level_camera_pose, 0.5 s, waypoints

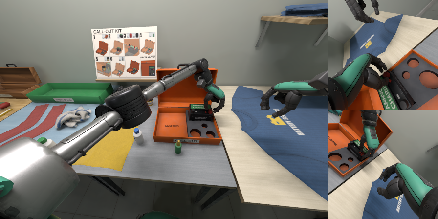R 370 278 290, 0 100 0, -15 0 99, 24, tips 15 28 124, 23 66 125, 7 67 125, -10 40 66, -21 39 60. L 220 374 414, -5 100 -2, -97 -4 25, 22, tips 15 -28 124, 24 -65 126, 6 -65 125, -10 -40 64, -22 -40 57. Base. Head 16 33. Camera 1278, -3 66 75, 100 4 0
R592569323500600500485500599024t500500500i500500500m500500500r500500500l500500500 L555593354495600498403496525022t500500500i500500500m500500500r500500500l500500500 B500500500 E500500

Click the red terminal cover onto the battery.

R592570323500600500485500599024t500501500i500501500 L560591353500600500403500525021r500500501l501500502 B500501500 E496500
